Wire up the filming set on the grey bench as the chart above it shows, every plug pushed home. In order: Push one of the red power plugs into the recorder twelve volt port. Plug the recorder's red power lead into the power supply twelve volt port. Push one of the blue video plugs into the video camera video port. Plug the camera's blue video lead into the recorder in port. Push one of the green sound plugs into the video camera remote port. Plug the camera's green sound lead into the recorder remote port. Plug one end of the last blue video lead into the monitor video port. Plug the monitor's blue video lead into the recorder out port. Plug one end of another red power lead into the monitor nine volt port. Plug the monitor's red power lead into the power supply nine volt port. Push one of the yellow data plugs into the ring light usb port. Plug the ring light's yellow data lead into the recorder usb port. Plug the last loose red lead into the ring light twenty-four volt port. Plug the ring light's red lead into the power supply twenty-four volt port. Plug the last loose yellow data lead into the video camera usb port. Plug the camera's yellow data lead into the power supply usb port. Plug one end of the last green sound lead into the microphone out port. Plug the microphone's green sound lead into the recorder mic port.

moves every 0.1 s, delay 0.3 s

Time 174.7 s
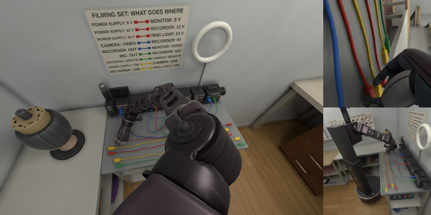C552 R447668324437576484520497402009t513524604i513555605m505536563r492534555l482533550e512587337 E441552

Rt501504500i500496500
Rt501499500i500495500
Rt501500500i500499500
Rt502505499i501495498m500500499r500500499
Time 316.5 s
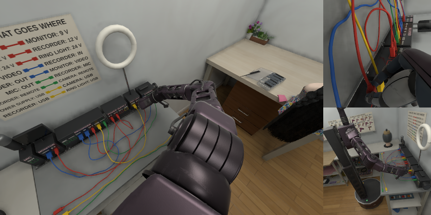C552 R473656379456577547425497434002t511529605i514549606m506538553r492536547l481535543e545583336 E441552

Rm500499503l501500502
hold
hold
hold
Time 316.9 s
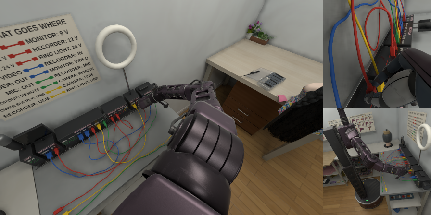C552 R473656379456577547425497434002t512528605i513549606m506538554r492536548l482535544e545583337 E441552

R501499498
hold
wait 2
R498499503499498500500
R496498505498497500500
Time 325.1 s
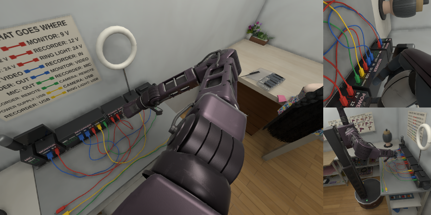C552 R464627344455578544427496432012t512522605i513556606m505537562r491534555l482533550e555556341 E441552

R491502487494500504500
R482503477488501508500
R474503468482502512500
R466501460477504516500
R460497455473506518500e484542494
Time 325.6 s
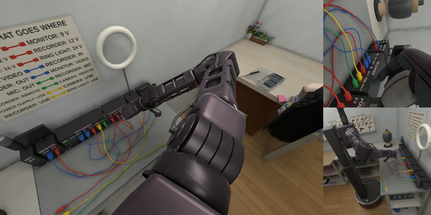C552 R462628341452579539427489432012t512522605i513556606m505537562r491534555l482533550e554558341 E441552

R457494454469509520500e479546491
R454492456466513520500e475549487
R454493460463517518500e472553480
R456496463461521515500e469553474
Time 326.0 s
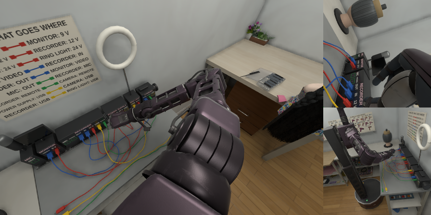C552 R449628326439577518429456445012t512522605i513556606m505537562r491534555l482533550e549572340 E441552

R460503466461523510500e467551468
R463511465462524503500e465548462
R469520462463523496500e465542458
R474526455464520490500e466537455
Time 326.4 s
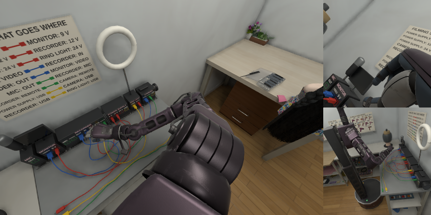C552 R428625306421561496439421503012t512522605i513556606m505537562r491534555l482533550e538593332 E441552

R480528448467516486500e467531455
R486527443471511483500
R491523442475507481500
R495518443479503482500
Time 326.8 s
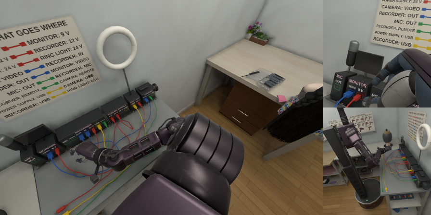C552 R417633292423562489443439555012t512522605i513556606m505537562r491534555l482533550e524612315 E441552

R498512449483500485500
R500507460488499488500
R501504473493498492500
R501501486496499496500
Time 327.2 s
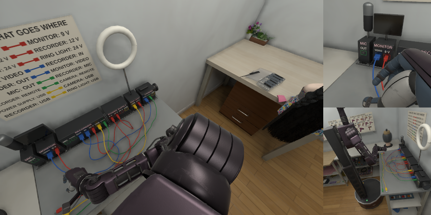C552 R414643265440574469440483578012t512522605i513556606m505537562r491534555l482533550e513620297 E441552

R500500496
hold
hold
hold
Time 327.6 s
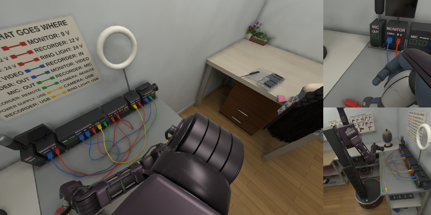C552 R415645255448576461438497578012t512522605i513556606m505537562r491534555l482533550e509621290 E441552

hold
hold
hold
R500500501
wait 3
R492511496
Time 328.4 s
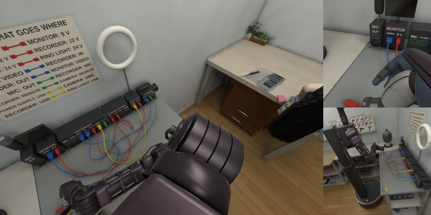C552 R414645255448576461438497578012t512522605i513556606m505537562r491534555l482533550e509621290 E441552

R484523492500501500500e487499488
R477533489500502500500e481499481
R474538488500503500500e478499476
R480537490e481499477
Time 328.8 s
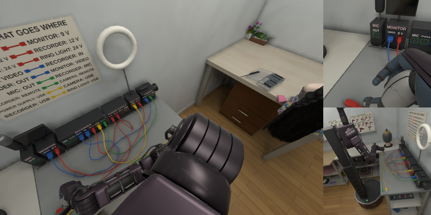C552 R412648255448576461438498578012t512522605i513556606m505537562r491534555l482533550e508621289 E441552

R488531494e487498483
R496524497501501500500e493499490
R500516499t500506500i500493500e496500494
R500509499
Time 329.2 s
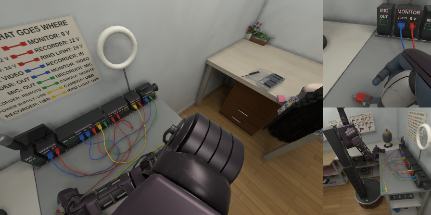C552 R404663251447576463440498580012t512522605i513556606m505537562r491534555l482533550e501621281 E441552

R500504500t500505500i501492500
R500503500t499505500i501492500
R500503500500500499500t499502499i501496499
Rt499506498i501493497m500500499r500500499l500500499
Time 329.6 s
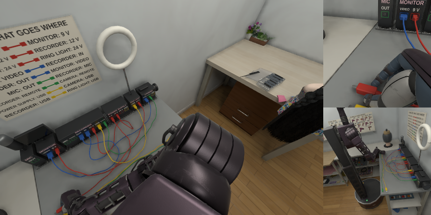C552 R403669250447576464441497580005t514526605i513551606m505537562r491534555l482533550e498621277 E441552

Rt499510496i502489495m501500497r500500497l501500498
R500502500t499510497i502490496
Ri501491497m500500497l501500498
Rm500500497r500500498l501500498
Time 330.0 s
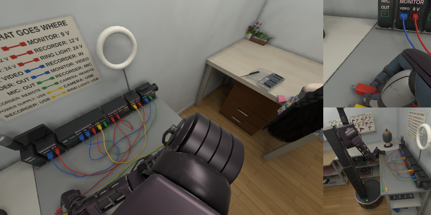C552 R403669250447576463441497580004t515527605i513549606m505537562r491534555l482533550e498621277 E441552

hold
Rm500500497r500500498l500500498
R500497500t499512496i502489496r500500498l500500498
R500488500t499513496i502488496m500500498r500500498
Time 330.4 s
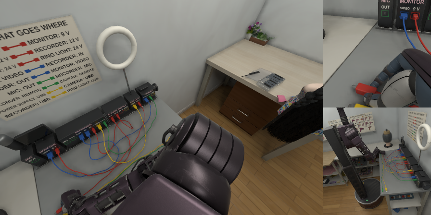C552 R403669250447576463440497580003t515527604i513548605m505537558r491534552l483533547e498621278 E441552

R502474502500503500500t500512497i502490497m500500498r500501498l500500498
R507463504500508500500t500508498i501493498r500501498
R511457507500513500500t500506499r500501499l500501499e509503498
R514457512500516500500t501507498i501491497r500501500
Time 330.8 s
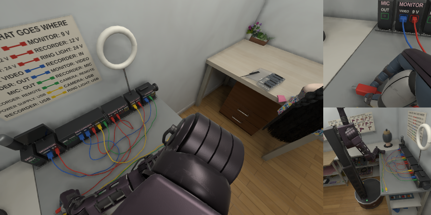C552 R403665250447577464441497581003t513527604i513548606m505537555r492534550l482533545e499621278 E441552

R518464522500517500500t501509497r500501500l500501500
R521476532500518500500t501511496i502490496r500501499e518505495
R524488540501518500500t501512496i502488495m500501499l500501499e525506487
R525496544501518500500t501513496i502487495e530506478
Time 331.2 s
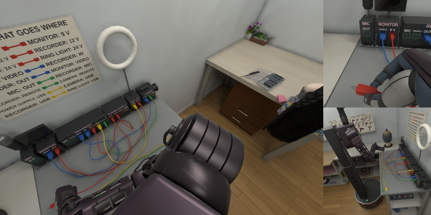C552 R408648255441577474457498590003t513527605i513548606m505537554r492535549l482534544e503622278 E441552

R526500547501518500500e528504482
R525502547501517500500e522502492
R525502547501517500500r500501499e518501491
R525502547501517500500e515501494
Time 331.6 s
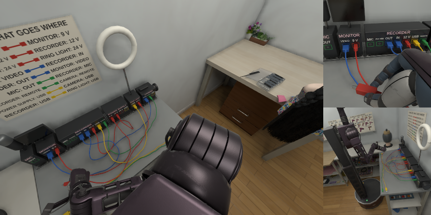C552 R417643273437577489481498598003t513528604i513548605m505538553r492536548l482535543e512624273 E441552

R525502546500517500500e512501501
R525501547500517500500e508500499
R525501546501517500500e505500494
R524501546501517500500
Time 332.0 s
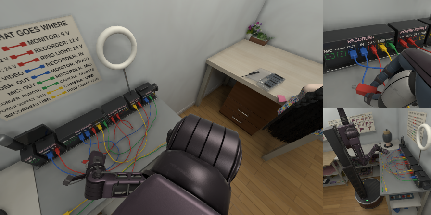C552 R426644291436577503502498600003t513528604i513548606m505538553r492536547l482535543e521625270 E441552

R524501546501517500500
R524501547500517500500
R524501546500517499500
R524501546500517499500e492500502
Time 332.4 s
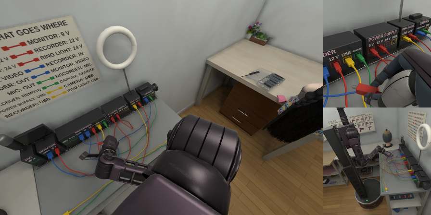C552 R438644314439576520528498596003t513528604i513548606m505538553r492537547l482535543e524625270 E441552

R524501546501517500500
R523502545501517500500t502512496
R518506543501517499500
R510512539500516499500
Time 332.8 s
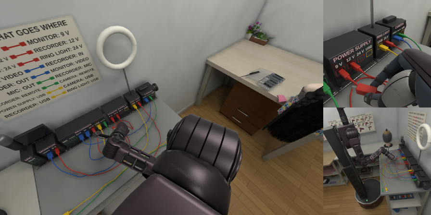C552 R447645332445577532548498588003t513528604i513548606m505538553r492537547l482535543e522625273 E441552

R501519530500514500500
R493523522500513500500e475494516
R488522515500510500500
R488515513501506500500
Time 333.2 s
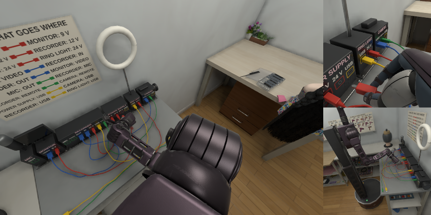C552 R454649353455577546569498572003t514528604i513548606m505538553r492537547l482535543e516624278 E441552

R491508508
R496502503500501500500
Rt501511497i502489497
R500499499t501507498i501493498
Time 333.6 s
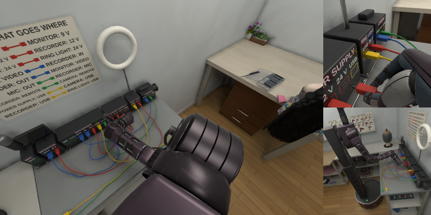C552 R451657360461576552578497563003t514528604i513548606m505538553r492537547l482535543e506622283 E441552

Rt501506498i501494498m500499501r500499501l500500501
Rm500499502r500499502l501499502
R498499502500499499500t500506499
R497499504500498499500m500500502r500499502
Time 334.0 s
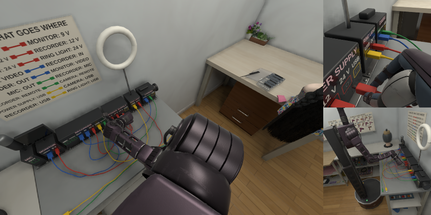C552 R450657360461576552578497562003t515528604i513549606m506538553r492537547l482535543e504621284 E441552

R496500504
R497500503
R497499502
R497499502
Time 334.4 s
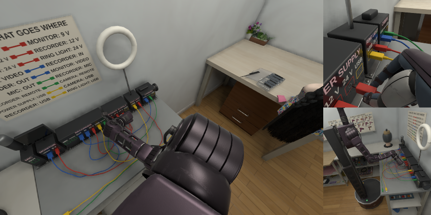C552 R449657361461577551577497564003t515527605i513549606m506537555r492535549l482534545e504621285 E441552

Rt501507498i501493498
Rt501508497i501492497
Rt502510497i502491497m500500499r499501499
Rt502510497i502489497m500500498r499501498l500501499
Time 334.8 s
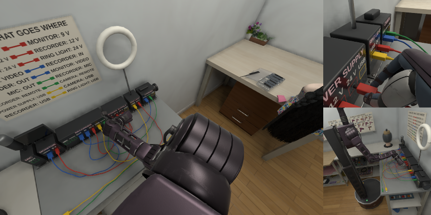C552 R448657363461577551577497564003t513527605i513549606m506537556r492535550l482534545e503621287 E441552

Rt502512496i502488496
R498500501t503519493i503481492
R497500503t504528487i505472485
R496500504i506472484m500500499l500500499
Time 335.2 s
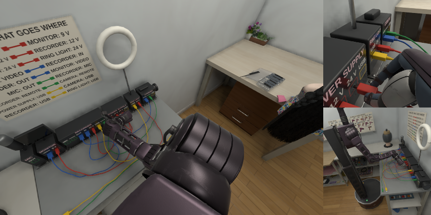C552 R448657363461577551577497564003t513528604i514549606m506537555r491535549l482534545e502621287 E441552

R494499504t505528486i505471484
R494499503r500501499
hold
hold
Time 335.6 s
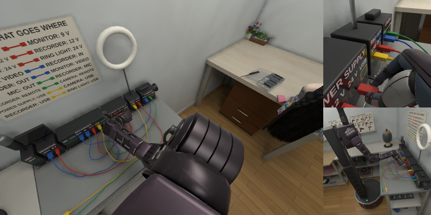C552 R447657364461577551577497564001t512529604i513548606m506537554r491536548l482535543e502620288 E441552

R495500503t507532483i507467480
R494500503t508533482i508466478
R494500503
R493500503
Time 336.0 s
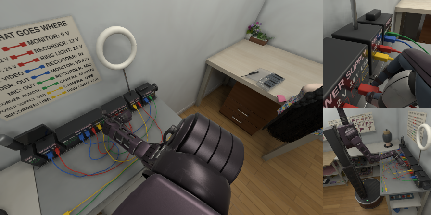C552 R447657364461577551577497563001t512530604i513548606m506537553r491536547l482535543e501620288 E441552

R493500504
R493500505
R492500505
R492500505
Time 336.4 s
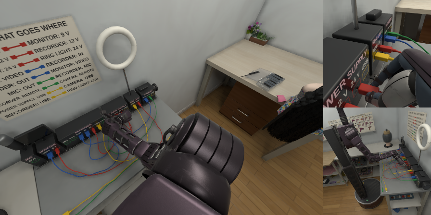C552 R446657364462577551577497563001t512530604i513548606m506537553r491536547l482535543e500620288 E441552

hold
Rt506532482i508465478
hold
hold
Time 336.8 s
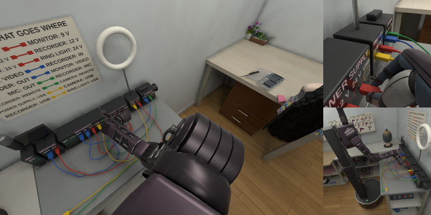C552 R446657365462577551577497563000t511530604i513549606m506537553r491536547l482535543e499620289 E441552

hold
hold
R494500502
hold
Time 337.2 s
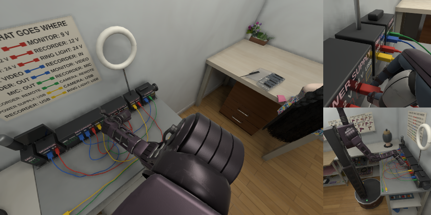C552 R446657365462577551577497563000t510531603i513549606m506537553r491536547l482535543e499619289 E441552

R493501503
R492501504
R492500504
R492500505
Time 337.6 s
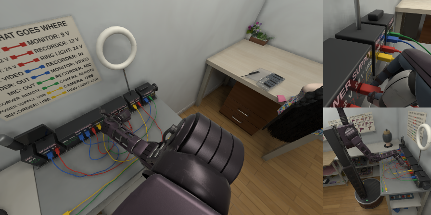C552 R446657365462577551577497563000t510531603i513549606m506537553r491536547l482535543e499619289 E441552

hold
Rt510530484
hold
hold
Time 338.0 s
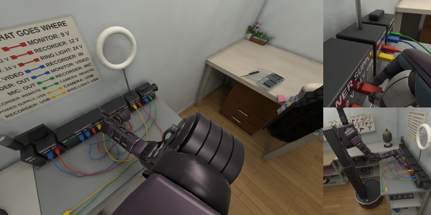C552 R445657366462577551578497563000t508532603i513550606m506537553r491536547l482535543e498619290 E441552

R498500501
R502499499t508524489i506471485
R501499499500499500500t502509497i502489496
Rt499500499i500502500
Rt499498500i500504500
Rt499496500i499505500
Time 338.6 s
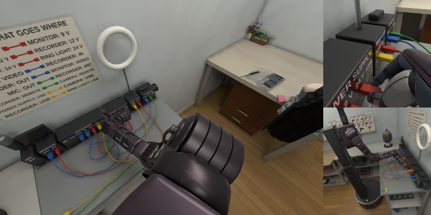C552 R446657365461577551577497564000t510530603i513550606m506537553r491536547l482535543e500619289 E441552

Rt502495500i499504499m500500502r500498502l501498502
R501500499t503495501i499502499m500499506r500499503l501498503
Rt503498501i500500499m500500505r500498505l500499504
R501499499t502500501i500499500m500500502r500499503
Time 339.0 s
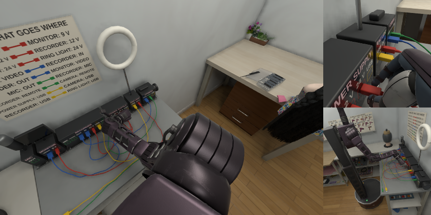C552 R446657365461577550577497564006t508527603i513554606m506537553r491536547l482535543e500619288 E441552

R501494497m500500502r500500502l500500502
R504488494r500500502
R508481489t501500500i500499500l500500501
R514477485t501496500i500503500m499500502r500500502l500500501e512507483
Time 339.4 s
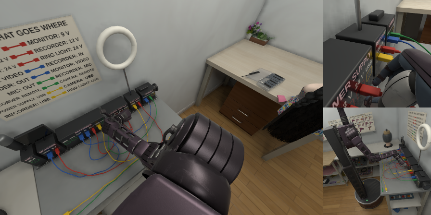C552 R446657365461577550577497564010t511524604i512556605m506537558r491534552l482533547e500620288 E441552

R526478487r500500502l500500501e517508479
R538480493t500496500i500503500m500500502l501500501e522508478
R545484499l501500501
R549487503m500500501
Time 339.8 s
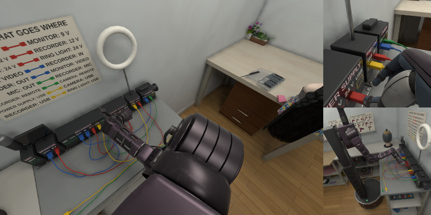C552 R451649360461577550577497564011t513523604i513556605m505536560r491534554l481533548e504621284 E441552

R550489505l500500501
R547489505
R540490504
R531493502
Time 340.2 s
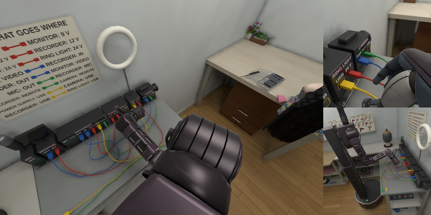C552 R468643360461577550577497564015t512520604i513558605m505536562r491534555l482533549e516624278 E441552

R517496501
hold
hold
hold
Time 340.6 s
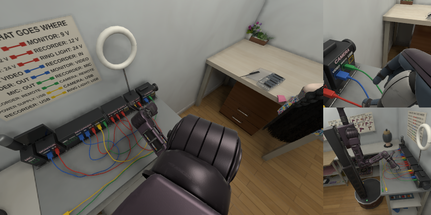C552 R485639363461577550577497564015t512520604i513558605m505536562r491534555l482533550e528625276 E441552

hold
B500499500
B497492499
B491478498
B485464498
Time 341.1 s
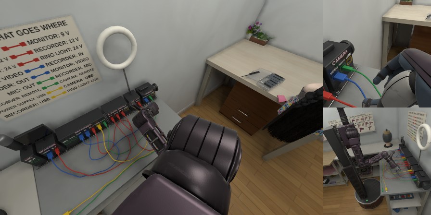C552 R486639363461577550577497564015t512520604i513558605m505536562r491534555l482533550e529625276 E441552

B482456497
B482454497
B483457497
B487467498
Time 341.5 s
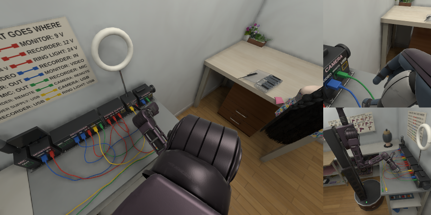C552 R487638363462577551577496564015t512520604i513558605m505536562r491534555l482533550e530625278 E441552

B493482499
hold
hold
hold
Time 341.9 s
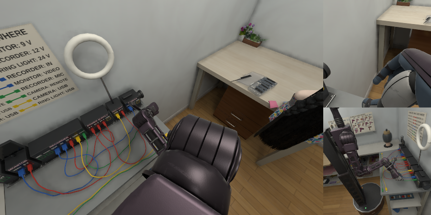C552 R486639362461577550577497564015t512520604i513558605m505536562r491534555l482533550e527625275 E440552

hold
hold
hold
hold
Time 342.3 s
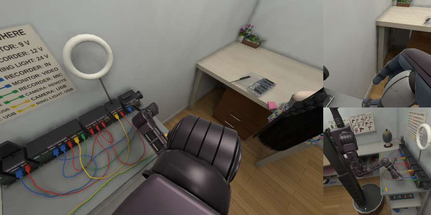C552 R486638362461577551577497564015t512520604i513558605m505536562r491534555l482533550e529625276 E441552

hold
hold
hold
E509500
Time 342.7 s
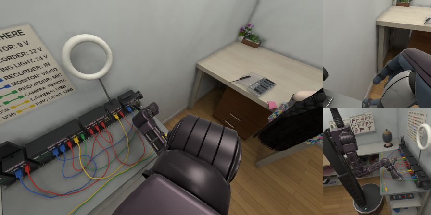C552 R486639363461577550577497564015t512520604i513558605m505536562r491534555l482533550e529625276 E441552

E533500
E562500
E583500
E584500
E562500
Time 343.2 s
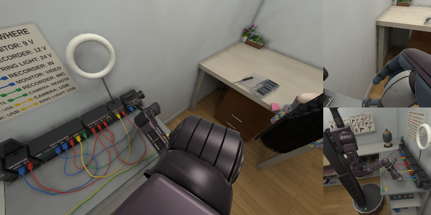C552 R492639364463577552579497561015t512520604i513558605m505536562r491534555l482533550e530625275 E443552

hold
hold
hold
hold
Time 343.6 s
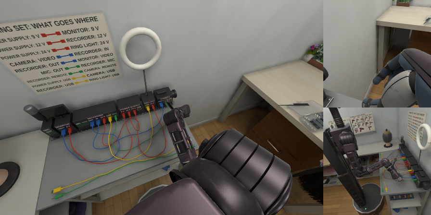C552 R531639363481577561594497534015t512520604i513558605m505536562r491534555l482533550e542625267 E460552

hold
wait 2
R499500499499499499500
R499501496497496495500
R499502491494490489500e509499492
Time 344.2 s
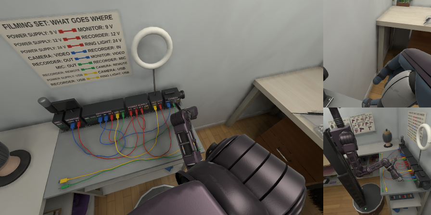C552 R541639360485577562596497527015t512520604i513558605m505536562r491534555l482533550e544625264 E465552

R499504485491483483500e514498487
R499506479487477477500e519497483
R500507474484473472500e523496481
R500508469482470468500e526493479
